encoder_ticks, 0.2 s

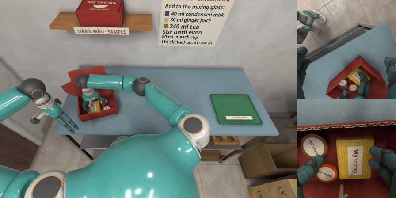R joints 100 13 -66 58 76 -90 -18, 534 90 53, 1 1 -100, 13 99 1, 78, tips 0 -49 146, 12 47 147, -12 46 147. L joints 100 82 -62 124 106 -94 -81, 394 231 205, -1 0 -100, 84 54 -1, 126, tips 0 75 146, 12 -74 146, -12 -74 147. Torso joints 437. Base. Camera -65 12 833, 54 -26 -80, -41 -91 2
3182,2195,1292,2711,2917,1021,1844,78,0,-49,146,12,47,147,-12,46,147,3186,2982,1337,3459,3256,980,1130,126,0,75,146,12,-74,146,-12,-74,147,437,0,0,2048

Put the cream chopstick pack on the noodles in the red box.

3179,2201,1292,2724,2917,1019,1849,79,0,-49,146,12,47,147,-12,47,147,3186,2982,1337,3459,3256,980,1130,126,0,75,146,12,-74,146,-12,-74,146,437,0,0,2048
